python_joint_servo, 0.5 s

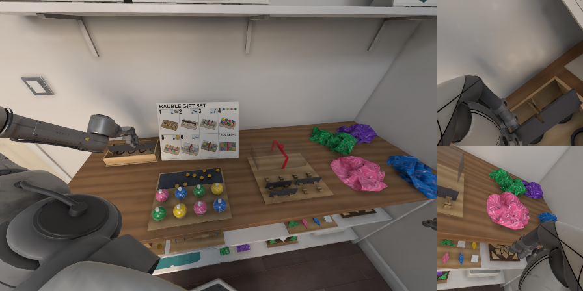R joints 51 108 -59 125 -106 45 -134, 477 -400 959, 0 0 -100, 100 0 0, 104, tips 9 -10 133, 25 112 135, 6 113 135, -11 113 131. L joints 52 112 -100 106 26 -21 100, 458 720 874, 5 4 -100, -83 -56 -6, 0, tips 17 -43 134, 26 -58 136, 7 -57 135, -11 -46 60. Torso joints 667. Base. Head 27 40. Camera 128 40 1376, 68 35 -64, 46 -89 0
right.servo_j([0.898, 1.878, -1.022, 2.174, -1.847, 0.788, -2.345])
right.gripper.move(0.104)
right.move_thumb(0.009, -0.010, 0.133)
right.move_index(0.025, 0.112, 0.135)
right.move_middle(0.006, 0.113, 0.135)
right.move_ring(-0.011, 0.113, 0.131)
left.servo_j([0.914, 1.962, -1.753, 1.854, 0.455, -0.365, 1.747])
left.gripper.move(0.000)
left.move_thumb(0.017, -0.043, 0.134)
left.move_index(0.026, -0.058, 0.136)
left.move_middle(0.007, -0.057, 0.135)
left.move_ring(-0.011, -0.046, 0.060)
torso.move(0.667)
base.move(0.000, 0.000, 0.000)
head.move(0.475, 0.695)

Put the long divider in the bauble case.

left.servo_j([0.890, 1.930, -1.778, 1.818, 0.335, -0.340, 1.869])
left.move_thumb(0.013, -0.060, 0.128)
left.move_index(0.024, -0.050, 0.132)
left.move_middle(0.006, -0.051, 0.132)
left.move_ring(-0.011, -0.045, 0.061)
